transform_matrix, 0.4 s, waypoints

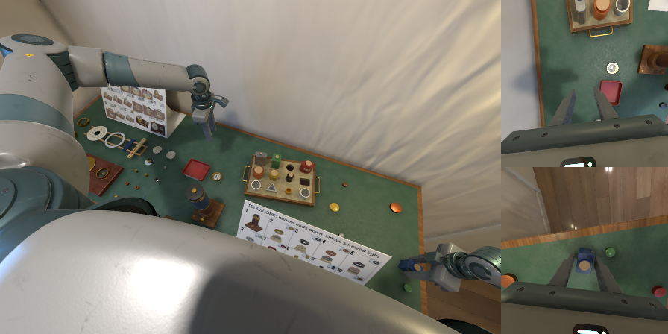R 334 -524 37, 1 0 -100, -94 34 0, 50. L 557 358 178, 0 0 -100, -99 -17 0, 45. Base. Camera 117 22 813, 47 17 -87, 34 -94 0
right matrix: -0.338 -0.941 0.006 0.334 -0.941 0.338 0.004 -0.524 -0.005 -0.005 -1.000 0.037; gripper: 0.050
left matrix: 0.172 -0.985 0.000 0.557 -0.985 -0.172 0.001 0.358 -0.001 0.000 -1.000 0.178; gripper: 0.045
base: 0.000 0.000 0.000

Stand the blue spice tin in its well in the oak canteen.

right matrix: -0.337 -0.941 0.004 0.335 -0.941 0.337 0.005 -0.525 -0.006 -0.002 -1.000 0.037; gripper: 0.023
